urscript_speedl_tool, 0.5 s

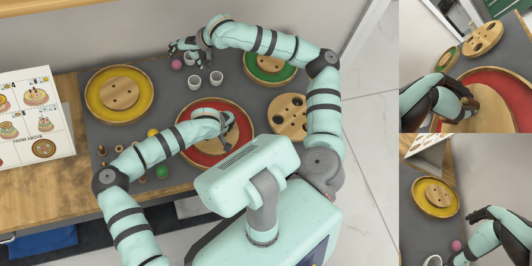R 13 1053 764, 0 100 0, -90 0 43, 81, tips 13 -10 103, 18 89 104, 3 90 105. L 135 1170 594, 1 100 -1, -58 0 -81, 11, tips 12 -28 105, 20 -52 106, 5 -51 105. Base. Camera 1226, 4 89 45, 100 -5 0

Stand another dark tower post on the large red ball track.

speedl(in_tool([0.000, 0.000, 0.000, 0.00, 0.00, 0.00]), a=5) # right
rq_move(0) # right
set_thumb([0.000, 0.000, 0.000]) # right
set_index([0.000, 0.000, 0.000]) # right
set_middle([0.000, 0.000, 0.000]) # right
speedl(in_tool([-0.001, 0.001, -0.022, 0.00, 0.00, 0.00]), a=5) # left
rq_move(201) # left
set_thumb([-0.003, 0.024, 0.005]) # left
set_index([0.003, -0.017, 0.004]) # left
set_middle([0.000, -0.013, 0.003]) # left
set_base([0.000, 0.000, 0.000])
